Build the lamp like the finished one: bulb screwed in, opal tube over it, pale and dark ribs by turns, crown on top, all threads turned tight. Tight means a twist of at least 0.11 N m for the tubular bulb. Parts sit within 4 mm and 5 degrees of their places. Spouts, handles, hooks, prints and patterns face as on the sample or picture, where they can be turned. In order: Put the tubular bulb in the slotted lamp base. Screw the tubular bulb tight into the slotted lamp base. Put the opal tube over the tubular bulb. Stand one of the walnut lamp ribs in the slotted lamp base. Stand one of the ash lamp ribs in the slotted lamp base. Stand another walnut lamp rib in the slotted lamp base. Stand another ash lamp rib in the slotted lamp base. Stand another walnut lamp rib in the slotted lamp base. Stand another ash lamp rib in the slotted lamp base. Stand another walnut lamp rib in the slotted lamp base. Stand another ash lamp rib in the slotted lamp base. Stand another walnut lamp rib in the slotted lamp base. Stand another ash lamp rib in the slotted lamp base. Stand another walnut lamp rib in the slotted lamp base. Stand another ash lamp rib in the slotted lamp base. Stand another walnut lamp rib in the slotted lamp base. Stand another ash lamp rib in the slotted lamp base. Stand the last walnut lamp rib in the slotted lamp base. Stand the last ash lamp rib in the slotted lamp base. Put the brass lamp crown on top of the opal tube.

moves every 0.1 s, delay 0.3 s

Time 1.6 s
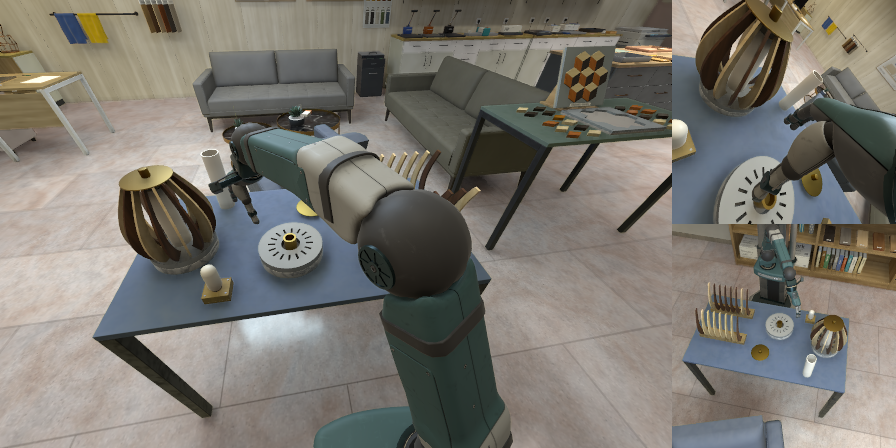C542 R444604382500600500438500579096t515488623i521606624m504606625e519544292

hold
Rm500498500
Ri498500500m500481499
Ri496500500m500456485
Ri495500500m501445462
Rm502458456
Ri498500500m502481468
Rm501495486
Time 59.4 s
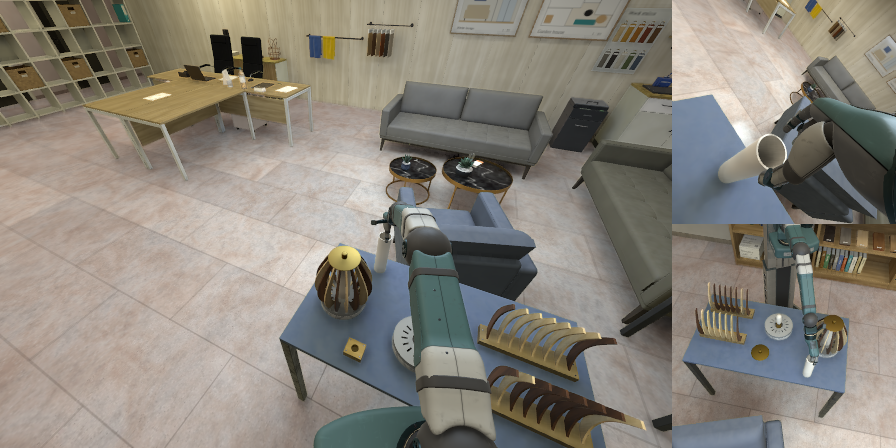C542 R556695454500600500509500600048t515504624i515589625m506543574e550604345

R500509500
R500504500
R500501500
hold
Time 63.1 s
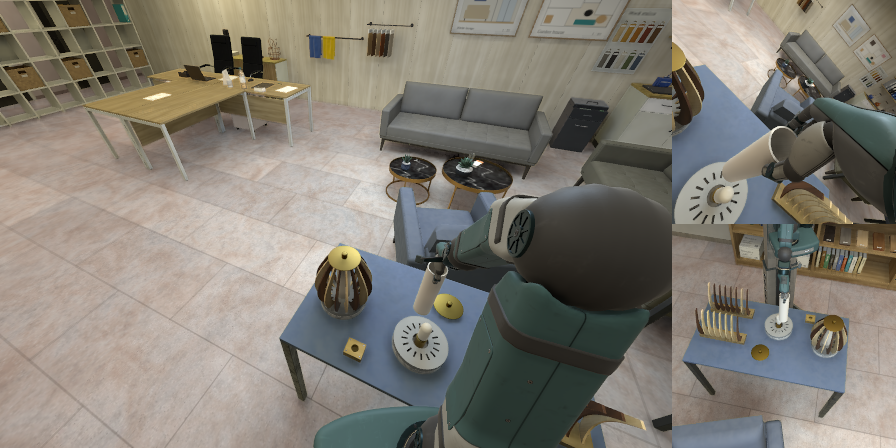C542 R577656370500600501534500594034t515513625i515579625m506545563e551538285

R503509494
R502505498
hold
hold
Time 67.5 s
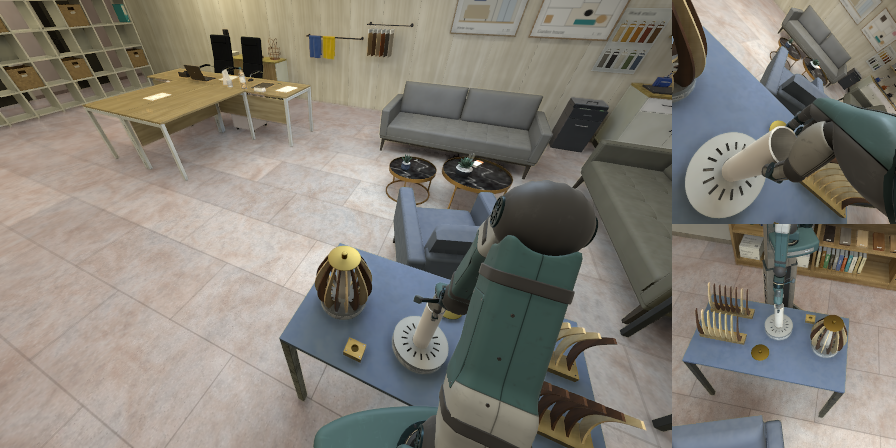C542 R582691361498600494539506592032t515513625i515579625m506540564e564553310

R501500502
R501500502
hold
hold
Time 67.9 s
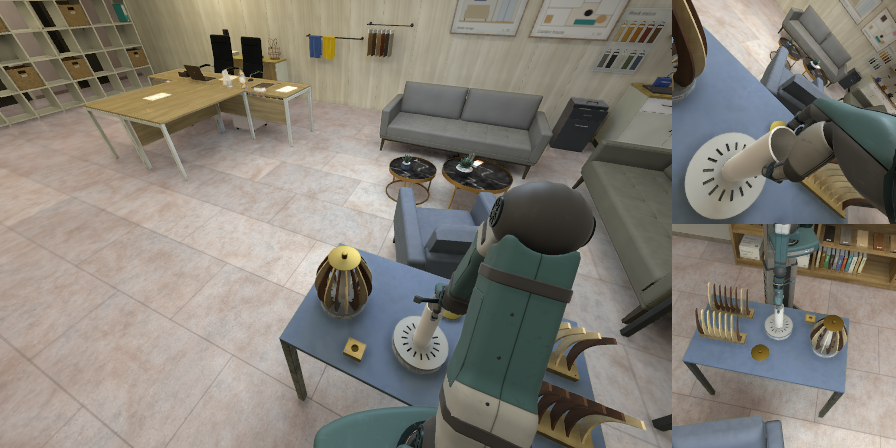C542 R582692362498600494539506592032t515513625i515579625m506540564e564554311

R500500500
R500501500
R500502499
R500503499
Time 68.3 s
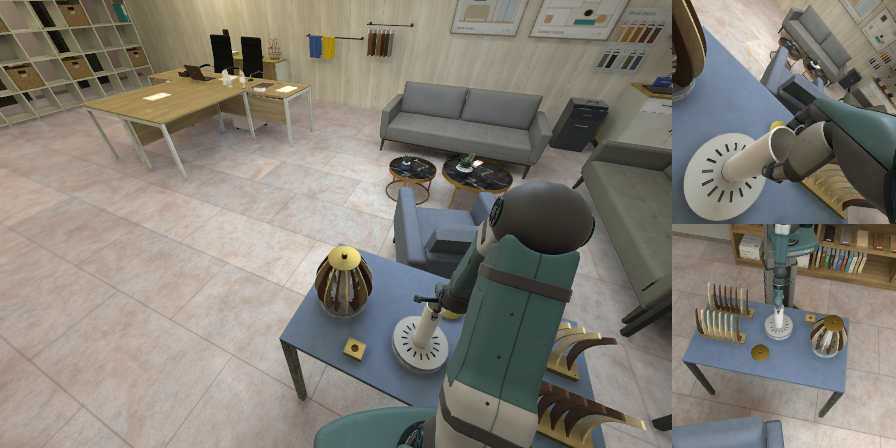C542 R582692362498600494539506592032t515513625i515579625m506540564e564554311

R499503498501500500500
R499503497
R498504496501500499500
R499504497502500499500
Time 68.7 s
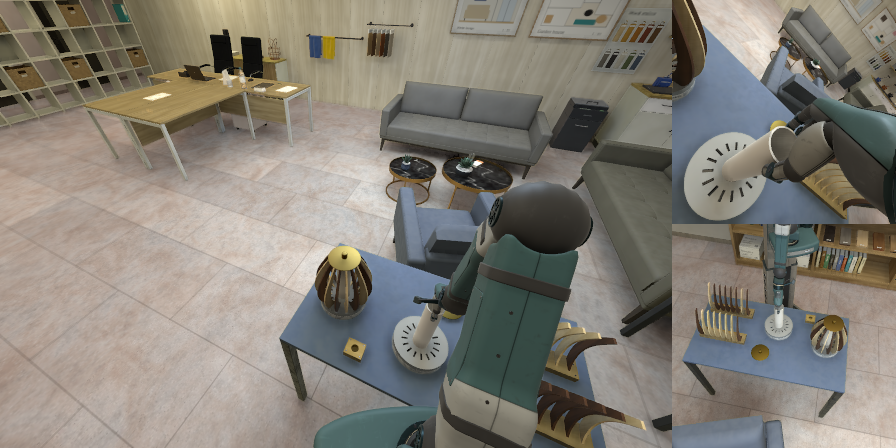C542 R582693362498600494539506592032t515513625i515579625m506540564e564554312

R499504497
R499504497
R499504497501500500500
R499504497502500499500
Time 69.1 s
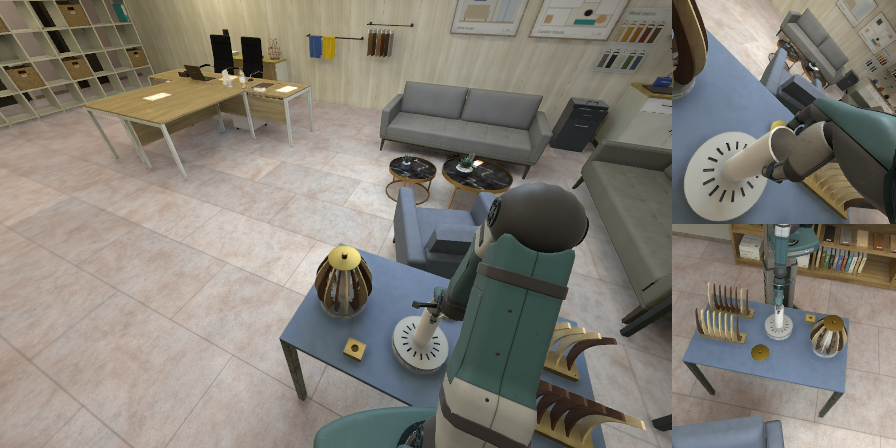C542 R581694361499600497539504592032t515513625i515579625m506540564e565556313

R499503498
R499502499
hold
hold
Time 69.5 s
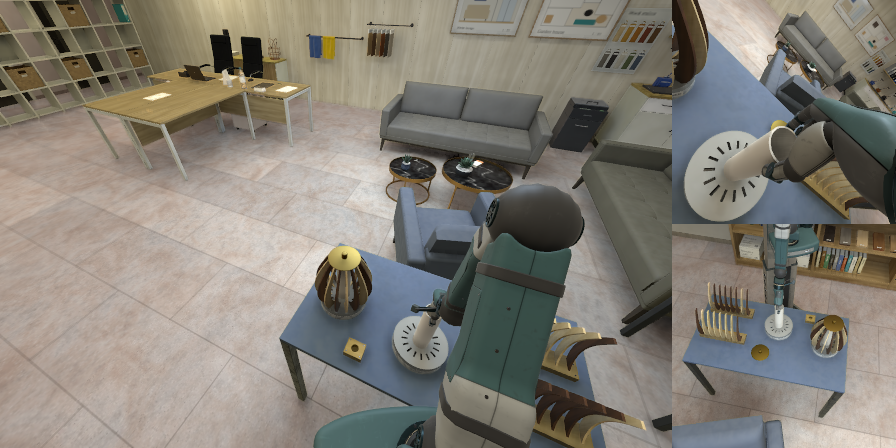C542 R581696360499600498539502592032t515513625i515579625m506540564e566557315

Rt501515498i501485498
Rt500505500i500495500
Rt500499500i500501500
Rt500497500i500503500
Rt500495500i500505500
Rt500491500i500510500m500501505
Rt500494500i500507500
Rm501501506
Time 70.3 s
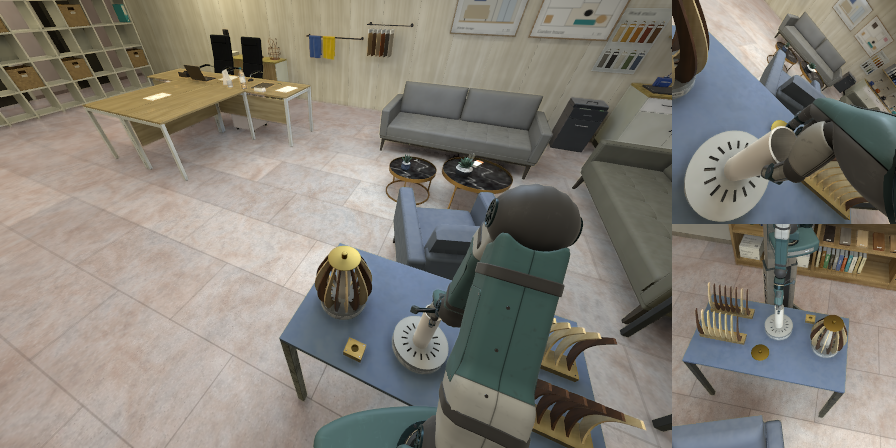C542 R581697360499600499539502592035t515511625i515581626m506540564e566557315

Rm501502505
R500499500t500501500m500502505
R500497500
R500490500
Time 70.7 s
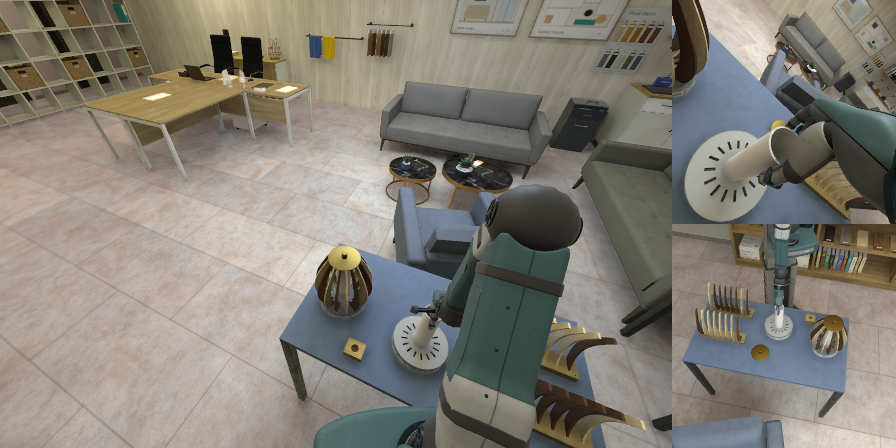C542 R581697360499600499539502592046t515504625i515589626m506541569e566557315

R500482500
R500478499
R500478500
R500486500
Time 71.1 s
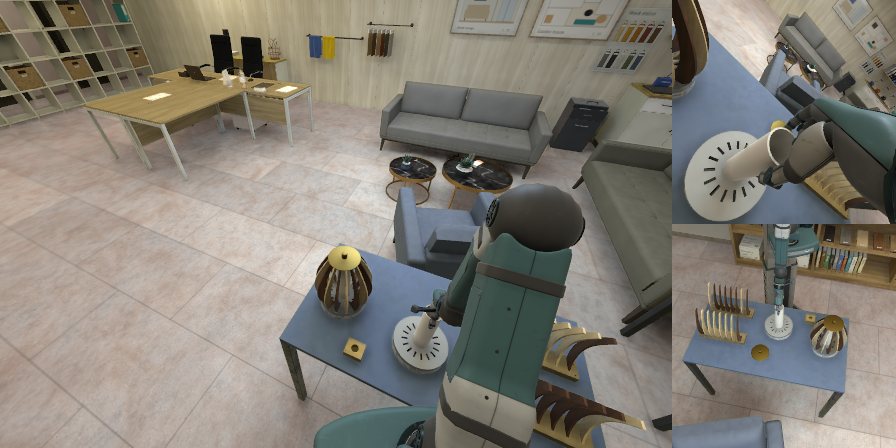C542 R581695360499600499539502592047t515504625i515589626m506543574e565556313

hold
hold
hold
R502495498500503502500t500510500i500489500
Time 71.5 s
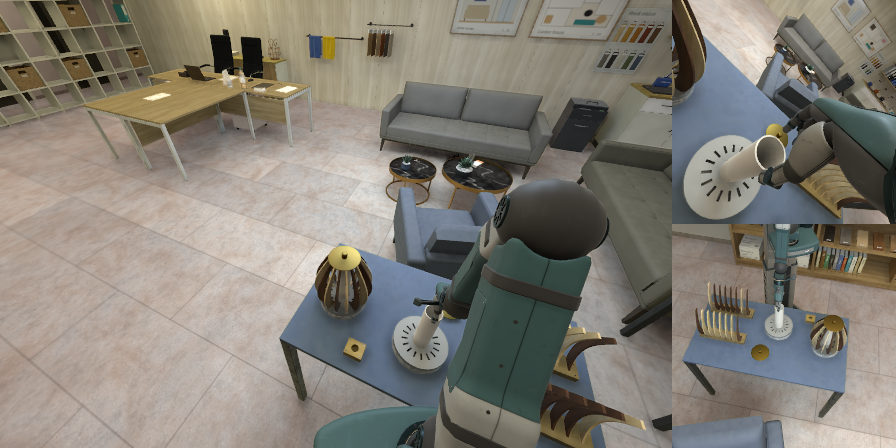C542 R581687360499600499539501592047t515504625i515589626m506543574e562550307

R504490496500506504500
R507484492500512507500t500510500i500490500
R511482488500518510500t500509500i500488500
R515486483501526514500t500509500i500494500
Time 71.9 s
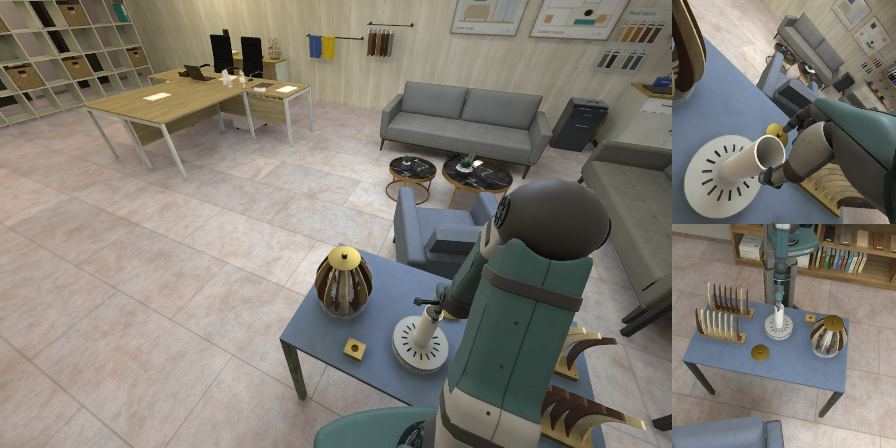C542 R581686359498600498541502591044t515506625i515587626m506543574e562550306

R519494479501533516500t500509500i500494500
R522499475501538519500t500501499i500495499
R524500473501542519500t501506498i501488498m500500498
R524501471502544519500t500503499i500496499m500501500
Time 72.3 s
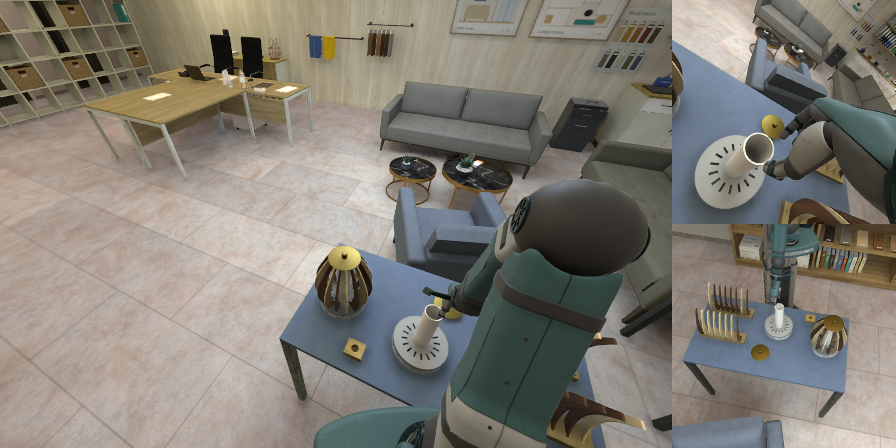C542 R584680355484599501562509578024t515519625i515572626m506543574e562545298

R524501470502545518500t501510498i501493498m500501498
R523501469502545517500t500500501i500502500m500500501
R523501469502545516500t500504499i500496499m500500499
R522502469502545515500t499496501i499506501m500500502
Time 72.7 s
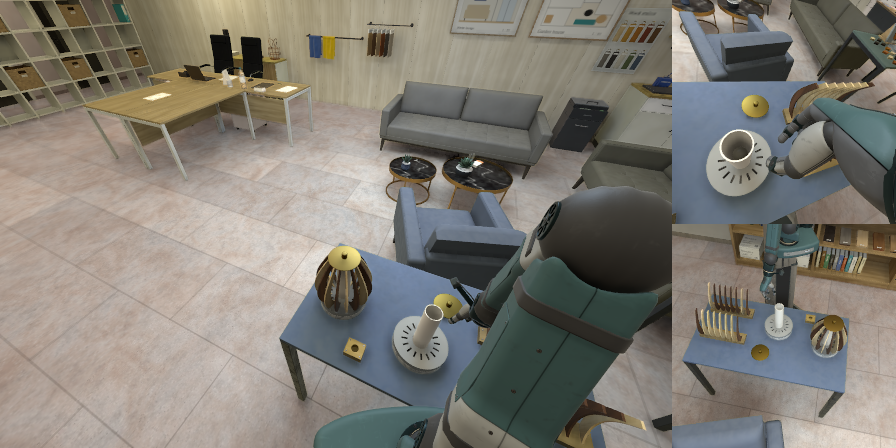C542 R592679345463591520590529532014t516525623i516564624m506543573e565544292

R521502469501546515500
R520501469501545514500i499505501
R520500470500545513500
R520500471500545512500
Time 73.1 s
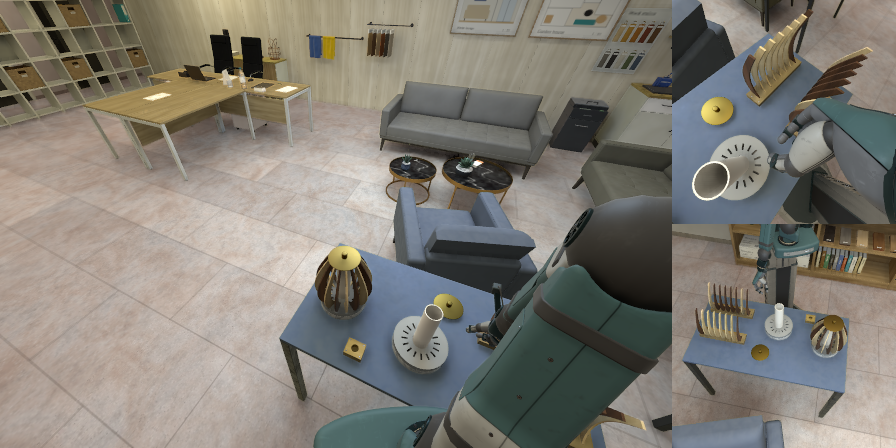C542 R601679334465581548582551474010t516529623i516564624m506543573e568543288

R520500472499545511500
R519501473499544510500
R518502476498542509500
R517507482498536508500
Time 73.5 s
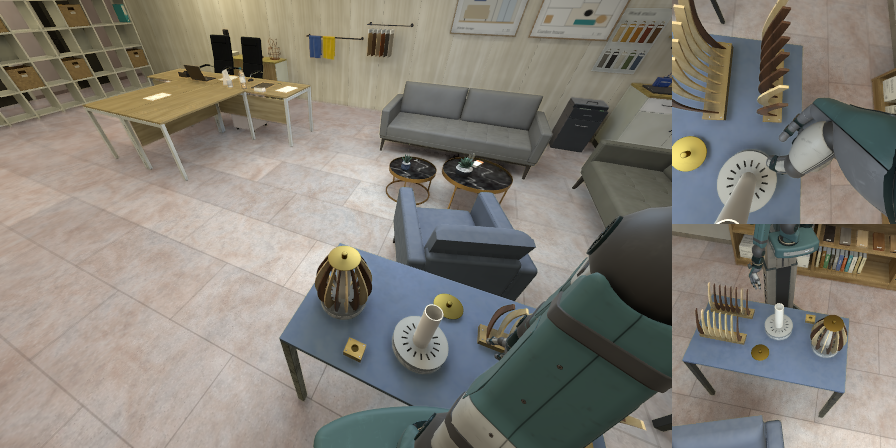C542 R609679323488576564539563433016t515525624i515569625m506544574e571542284

R515513488498529506500
R514520496498521504500
R512525503498514503500
R509526507499507502500
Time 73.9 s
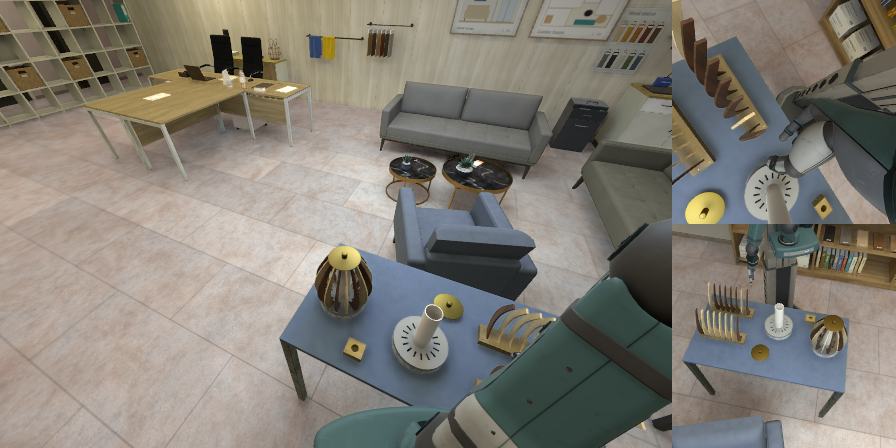C542 R618680313517577561486563424016t515525624i515569625m506544574e575544282

R507524509
R504517507
R502510504500499500500
hold
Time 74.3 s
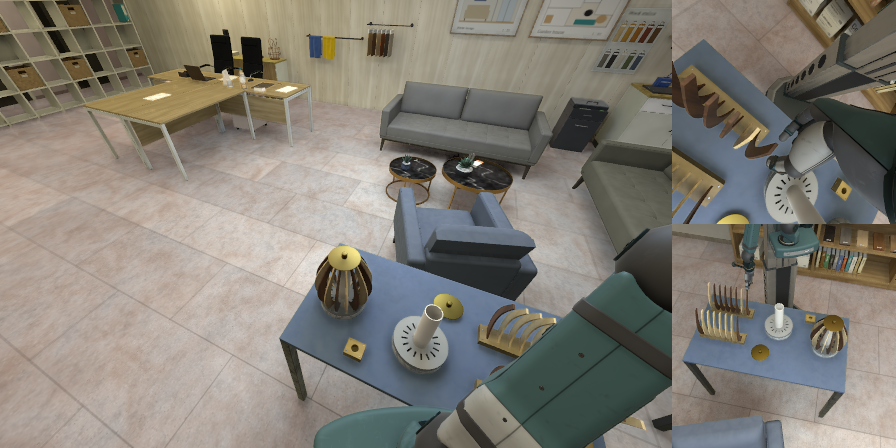C542 R623690313526580554466560428016t515525624i515569625m506544574e585550288

R500501501
hold
hold
R501500501t500505500i500497500
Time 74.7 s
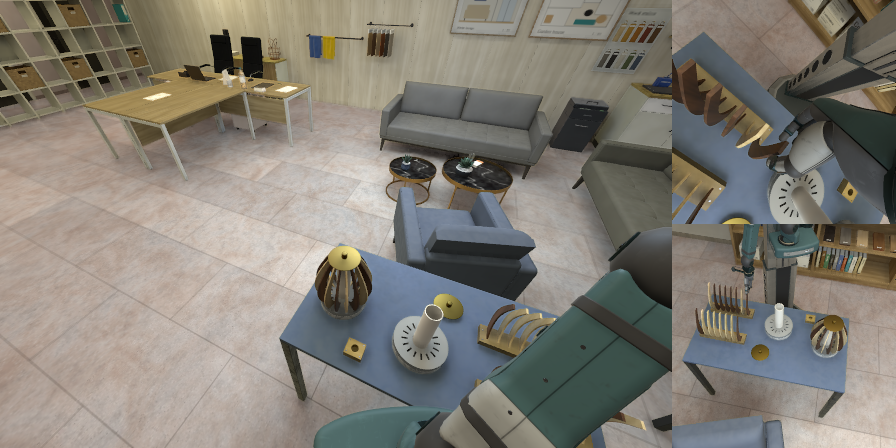C542 R624695315525580554466560428016t515525624i515569625m506544574e589554291

hold
R501501501i500497500
Rt500504500i500496500
hold
Rt500503500i500496500
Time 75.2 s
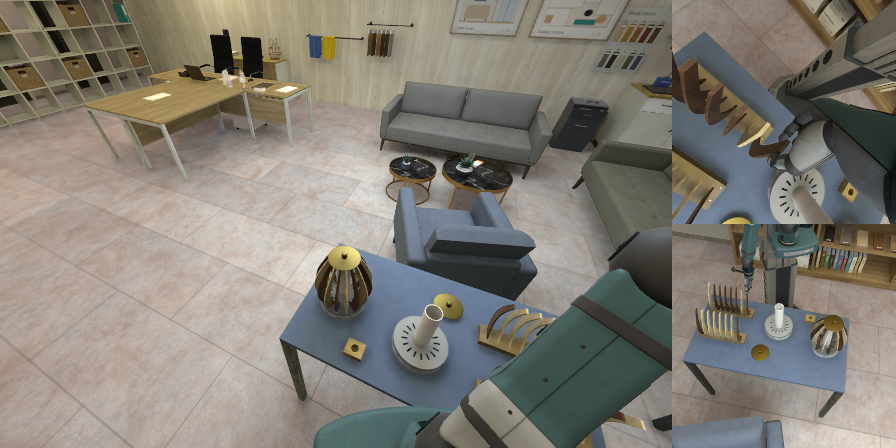C542 R625695315525580554466560428011t515529624i515567625m506544574e589555291

Rt500499500i500499500
R500499500t500504499i500495499m500500499
R500498500t501510497i501491497m500500497
R500495500t501513496i502489496
R500491500m500500497
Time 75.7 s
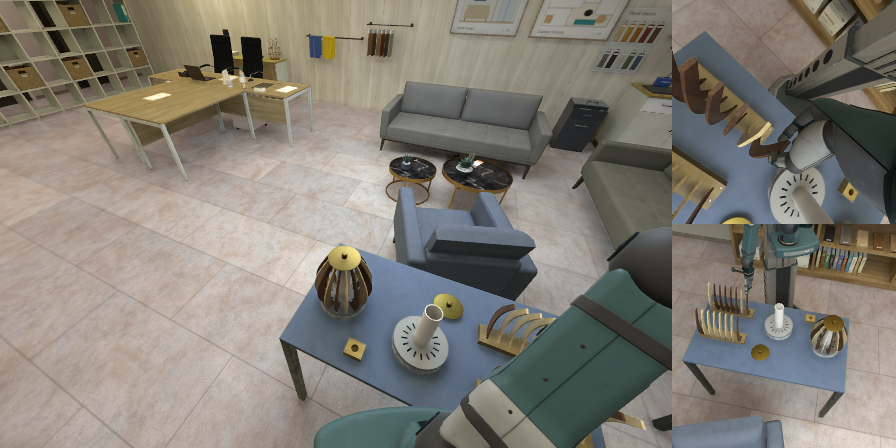C542 R625696316525580554466560428008t515530624i515564625m506544574e589555291

R500487500t501512497i502489497m500500497
R500484500m500500497
R500481500500499500500m500500497
R499476501500497500500
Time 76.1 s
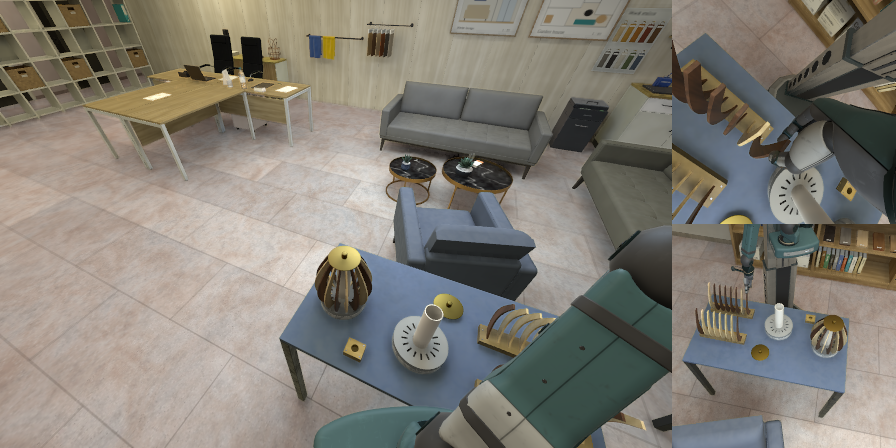C542 R625693316525580554466560428006t515533624i516562625m506544571e588553290

R497472502500494500500m500500497
R494474503500487500500
R491480505500480500500m500500497
R488489508500473500500
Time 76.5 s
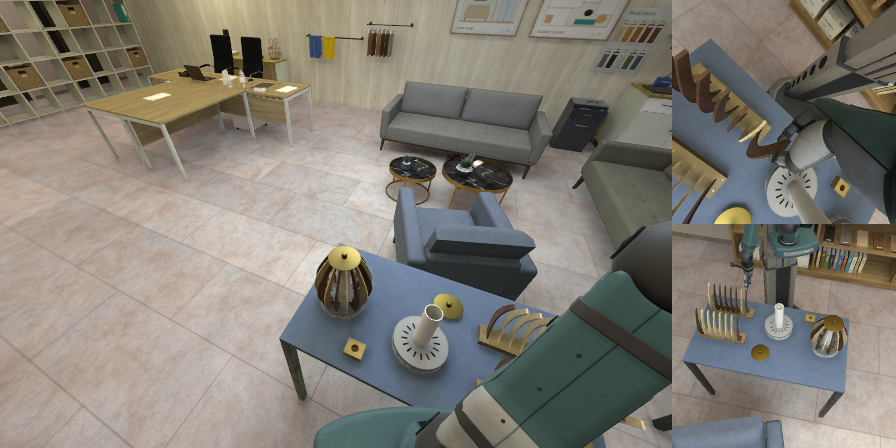C542 R624684316524580555468560427005t516533624i516563625m506544568e582549287

R485496510500467500500m500501497
R483499511500461500500
R482499513500457500500
R480500514500455500500
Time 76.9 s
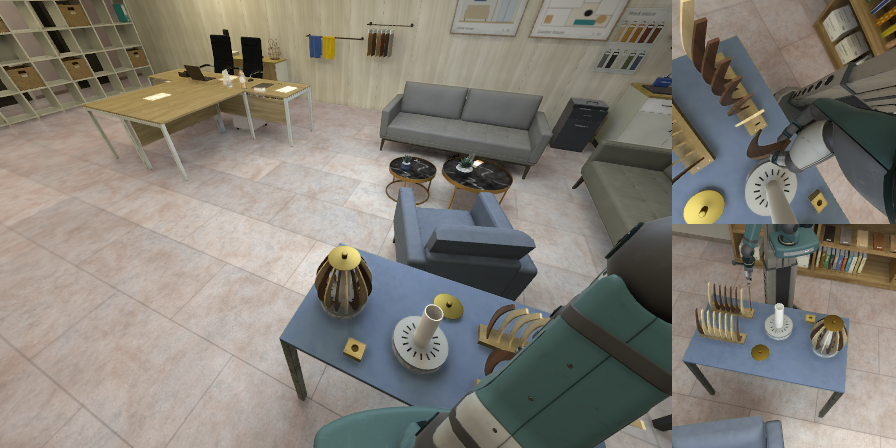C542 R619677319505580560493560420005t516533624i516563625m506544565e575544283

R480500515500454500500
R480500515500453500500
R479500515500452500500
R478500516500452500500
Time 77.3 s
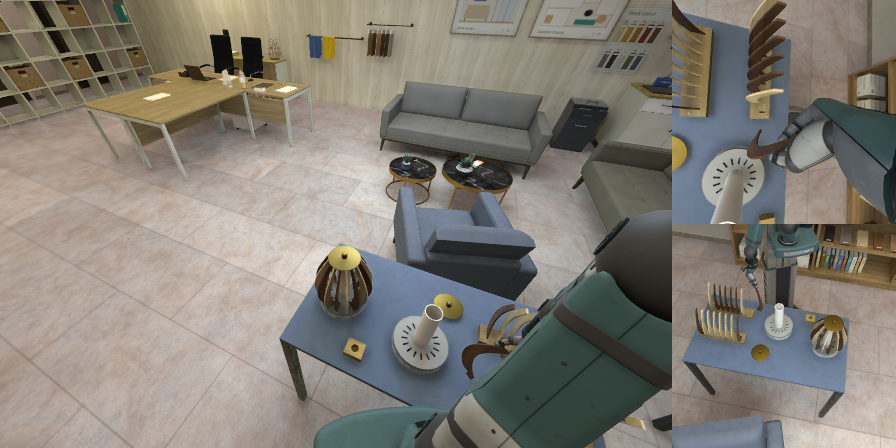C542 R610677324469580552541560431006t516533624i516563625m506545563e573544285

R478500517500451500500
R478500517500450500500
R477500517500450500500
R475499517501449500500
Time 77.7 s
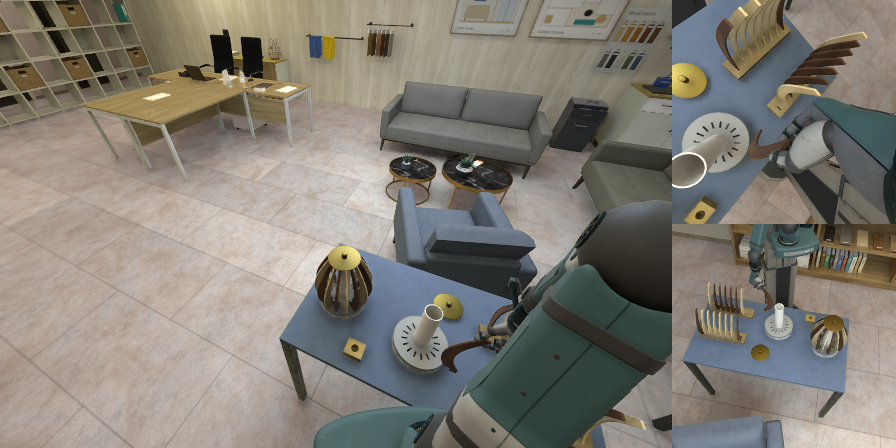C542 R600677329443580520575560473006t516533624i516563625m506545563e571544288

R474499517500448500500
R474500517500449500500
R475501516500450500500
R478503516500455500500
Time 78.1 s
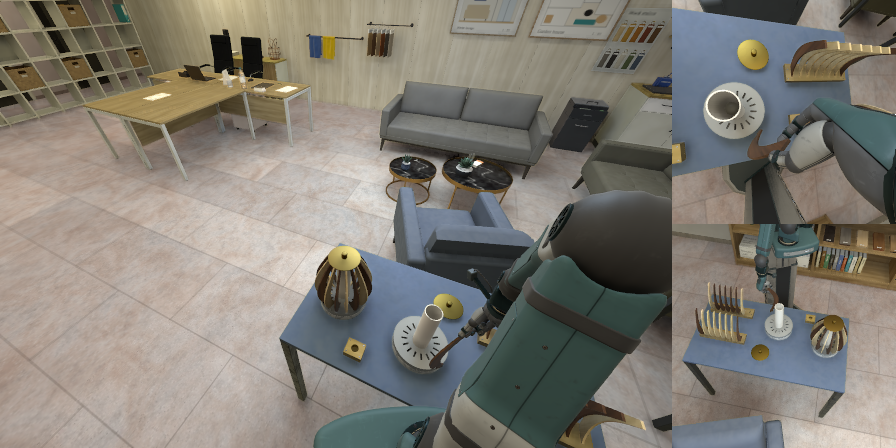C542 R590677335445580476573560532006t516533624i516563625m506545563e568545293

R482505518500462500500
R488508521500471500500
R493510522500479500500
R497509516500488500500
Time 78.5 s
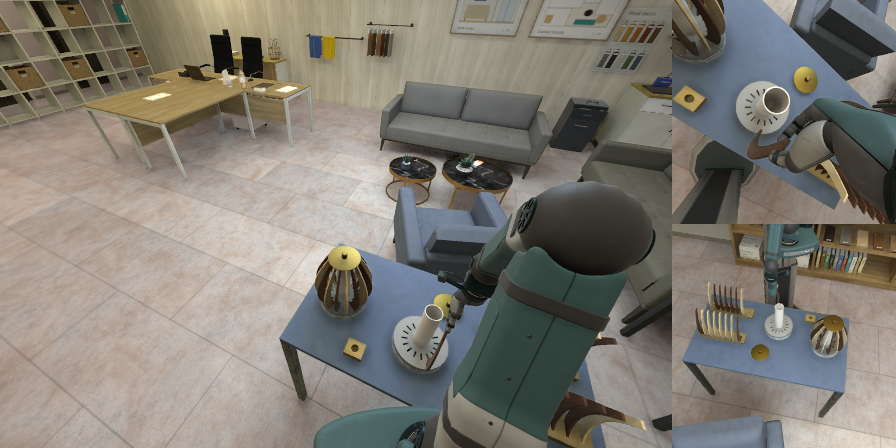C542 R581677341473580446536560571006t516533624i516563625m506545563e564547299

R499507510501494500500
hold
hold
hold
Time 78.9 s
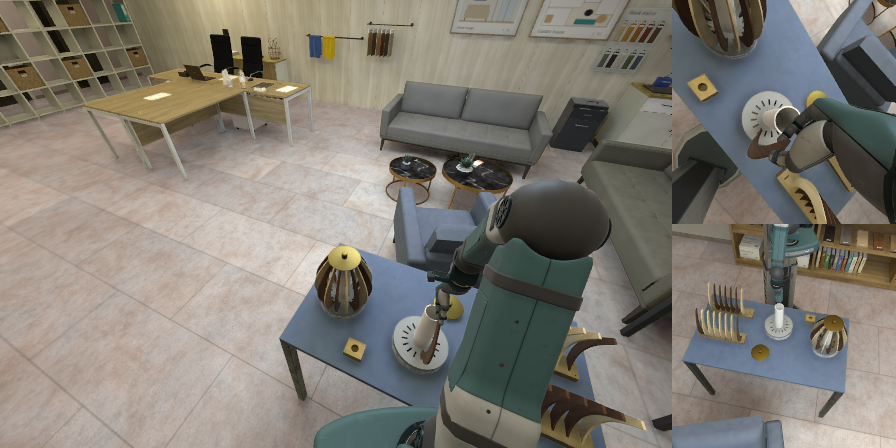C542 R579681348488580441516561578006t516533624i516563625m506545563e563551307

Rm499497500
hold
hold
Rm500498501
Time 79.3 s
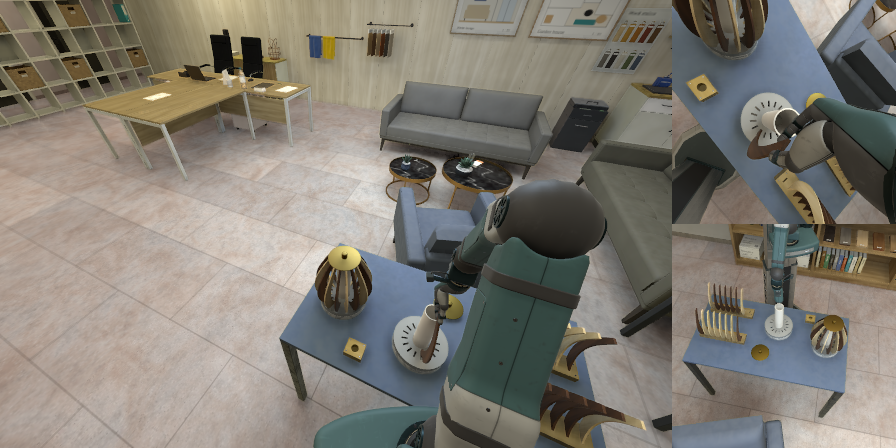C542 R579682349489580441515560579006t516533624i516563625m506545563e563551308

hold
hold
hold
hold
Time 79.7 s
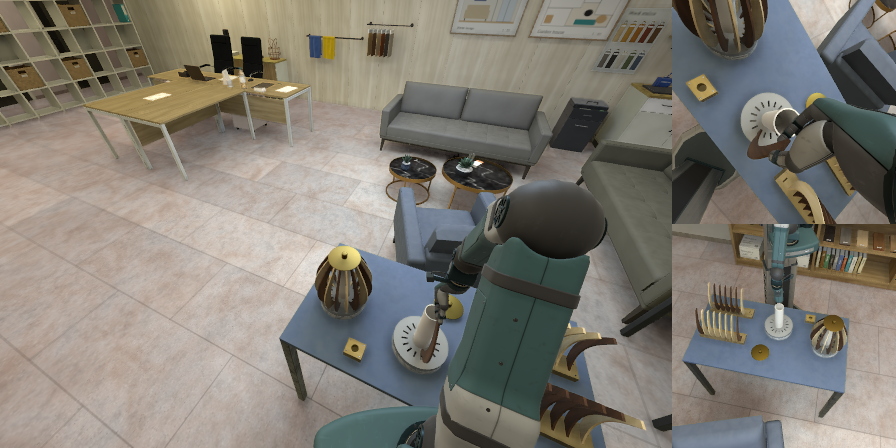C542 R579682349489580441515560579004t516533624i516563625m506541563e563551308

hold
hold
hold
hold
R500501500
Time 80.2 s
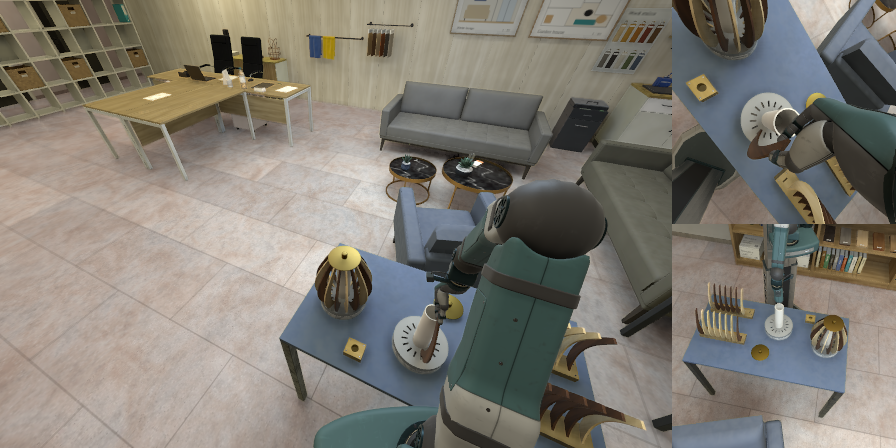C542 R579682349489580441515560579004t516533624i516563625m506541564e563551308

R500502500
R500502500
R500502499500501500500
R500503499
R501503499
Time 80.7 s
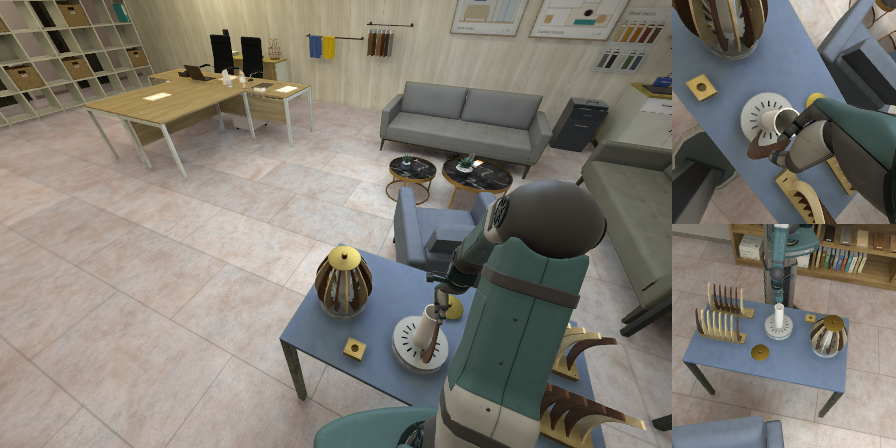C542 R579682349489580441515560579004t516533624i516563625m506541564e563551308

R501503499
R500503499
hold
R500502501
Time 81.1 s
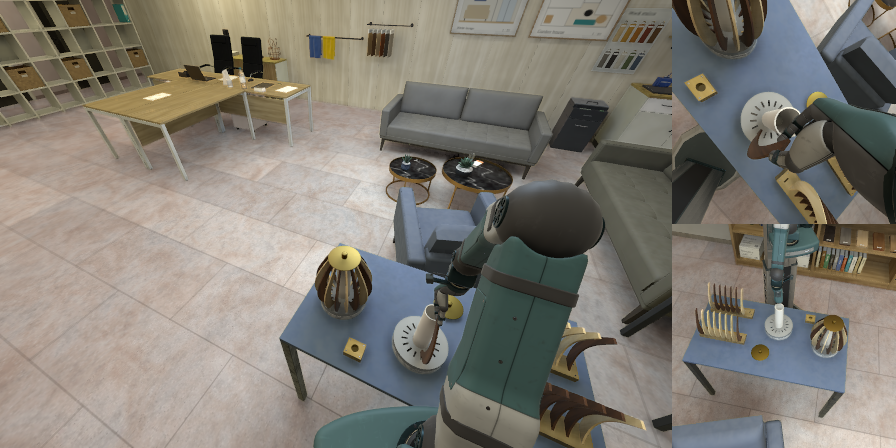C542 R579683348488580441516560578004t516533624i516563625m506541564e564552309

hold
R500502501
R500502500
R500502500
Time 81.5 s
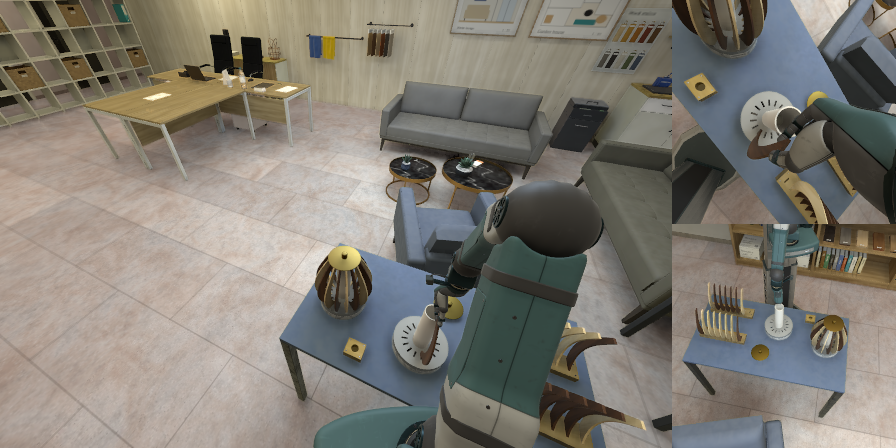C542 R579684348488580441516560578004t516533624i516563625m506541564e564552309

R500503499
R500500500
hold
hold
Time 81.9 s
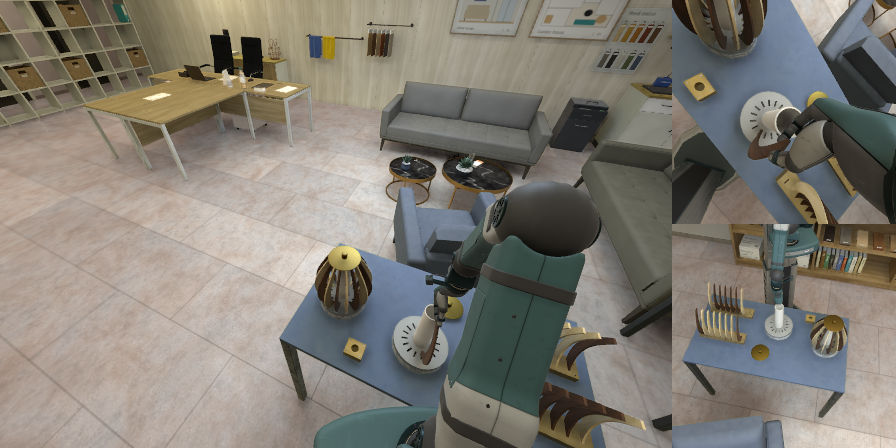C542 R579685348488580441516560578004t515533624i516562625m506541564e564553310

R500500500
hold
hold
hold
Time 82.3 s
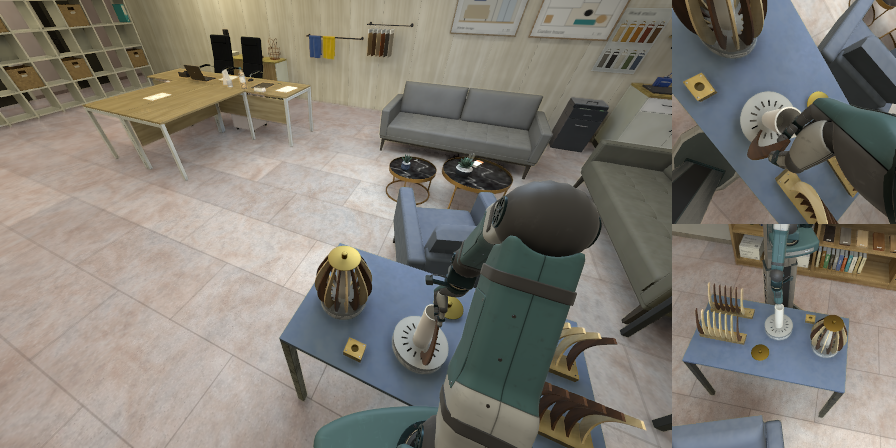C542 R579685348488580441516560578004t515532624i516562625m506541564e564553310

hold
R500501499
R500502499
R500503499
R500503499
R500503498
R499503496
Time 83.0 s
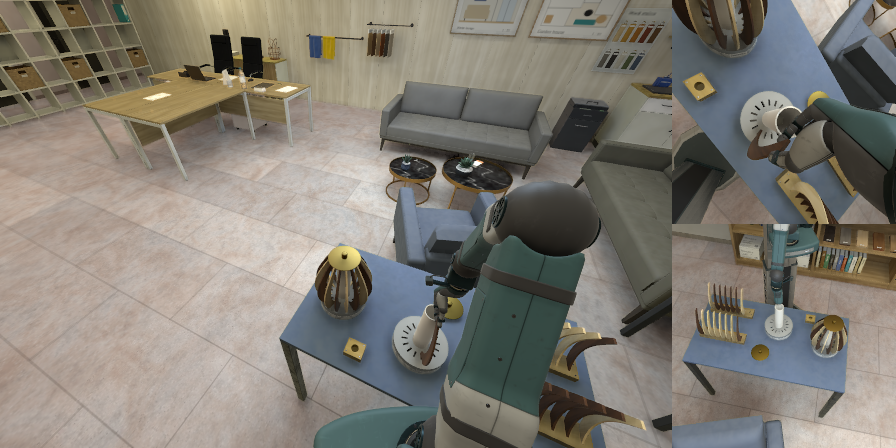C542 R579686348488580441516560578004t515532624i516562625m506541564e564553310

R499504495
R499504496
R498504497
R498504498500499500500
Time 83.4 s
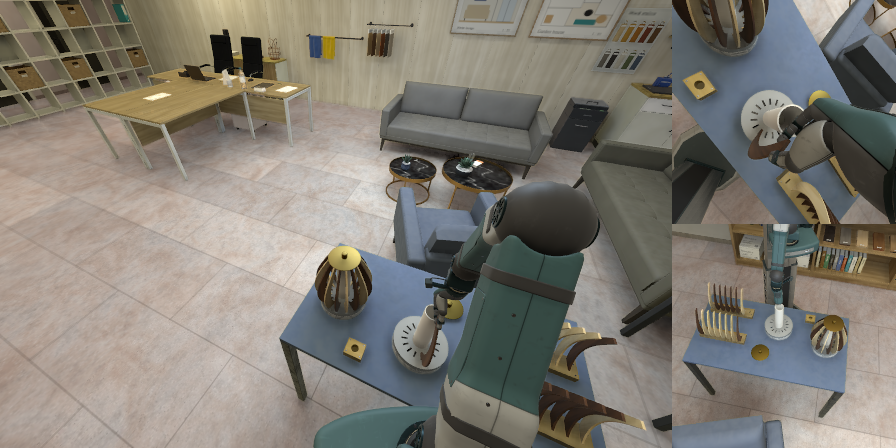C542 R579687347488580441516560578004t515532624i516562625m506541564e565553310

R498504498
hold
hold
hold
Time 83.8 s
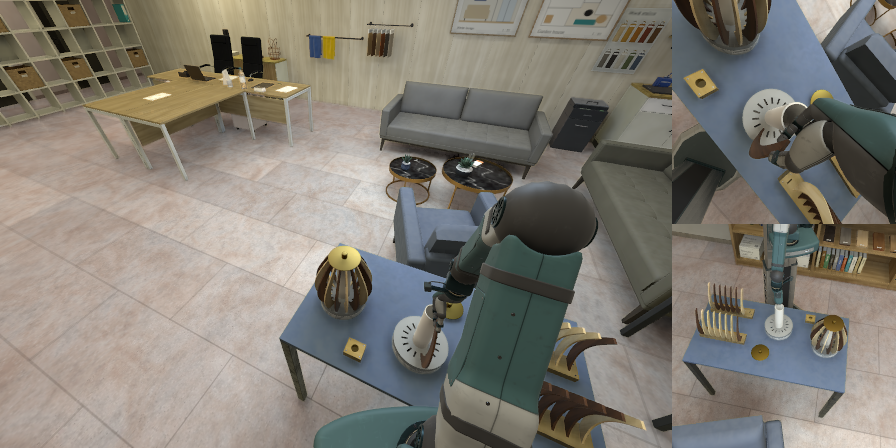C542 R578689346489580441515560579004t515532624i516562625m506541564e565554311

R500499500t501507498i501493498
R500498500t500501500i500499500
R500497500t500498500i500502500
R500495501t500496500i500504500
R500493502t500494500i500505500m500500502
R501490504t500494500i500505500m500501505
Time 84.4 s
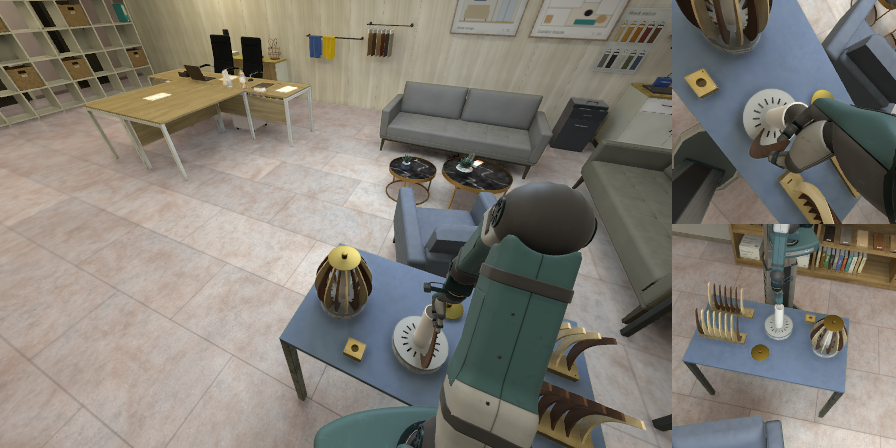C542 R578689346489580441515560579005t515532624i516563625m506541564e565554311

R502482507t500496500i500502500m501502507
R502476509500501500500i499501500m501502507
R503476505500506500500m500502505
R505480497499512500500m500500502
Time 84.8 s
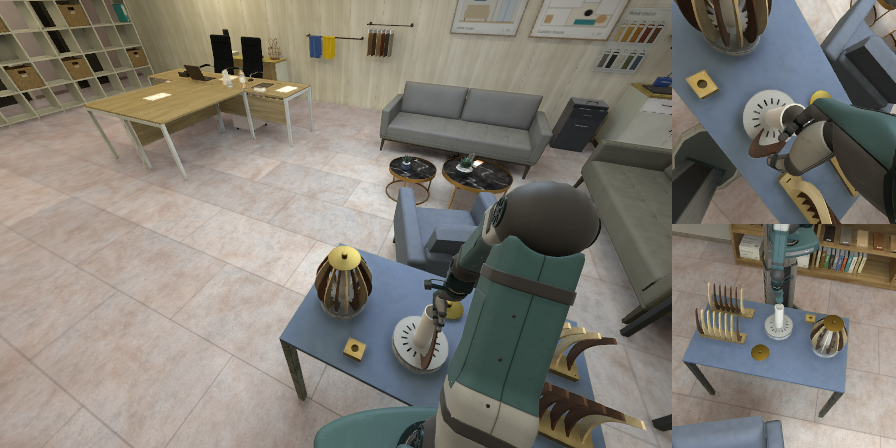C542 R578686346489580441515560579013t515526625i516568625m506541566e564553310

R507488487499521500500m500501502
R509495478500528500500
R511499470500537500500
R512499464500544500500
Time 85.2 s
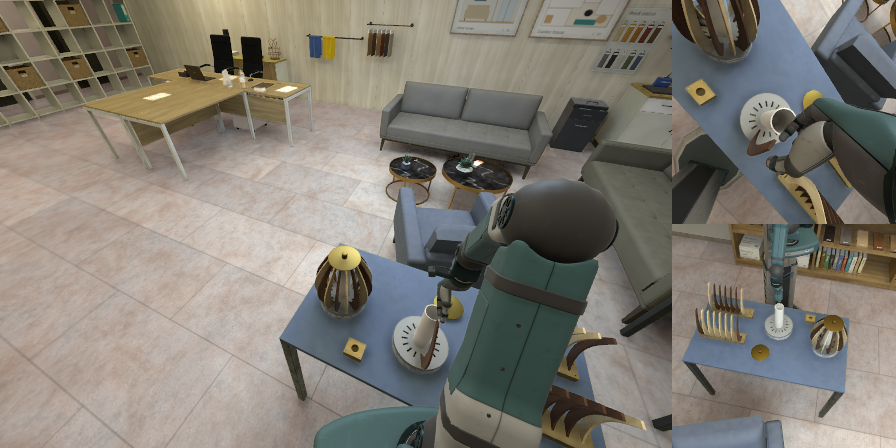C542 R579677348484580442522560577016t515525624i515569625m506543573e562549304

R514499461500548500500
R515500460500550500500
R516500462500552500500
R517500464500552500500
